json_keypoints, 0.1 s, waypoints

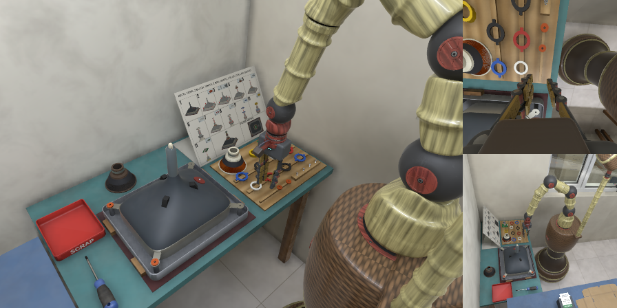R 430 -99 95, 1 1 -100, -100 6 -1, 32. Base. Camera 81 609 834, 45 -63 -63, -79 -61 5
{"arm": {"points": [429.2, -100.3, 214.8, 456.3, -100.4, 95.1, 404.5, -97.3, 94.6]}, "base": [0.0, 0.0, 0.000]}

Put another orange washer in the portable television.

{"arm": {"points": [420.4, -151.0, 205.4, 447.1, -153.5, 85.6, 395.4, -149.5, 85.2]}, "base": [0.5, -0.1, 0.000]}
